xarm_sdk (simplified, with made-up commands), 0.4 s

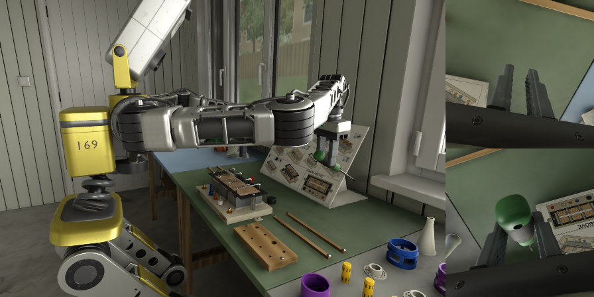R 556 -231 190, 7 4 -100, 1 100 4, 33. L 543 269 82, 0 0 -100, -3 100 0, 17. Base. Camera -6 -779 398, 38 89 -23, 92 -39 -1
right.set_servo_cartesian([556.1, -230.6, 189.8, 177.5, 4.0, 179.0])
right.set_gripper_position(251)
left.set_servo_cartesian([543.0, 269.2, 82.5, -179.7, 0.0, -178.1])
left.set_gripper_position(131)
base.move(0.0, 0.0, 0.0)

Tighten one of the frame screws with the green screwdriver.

right.set_servo_cartesian([504.8, -138.4, 233.4, 176.5, -11.6, 174.0])
right.set_gripper_position(2)
left.set_servo_cartesian([543.1, 269.2, 82.1, -179.7, 0.0, -178.1])
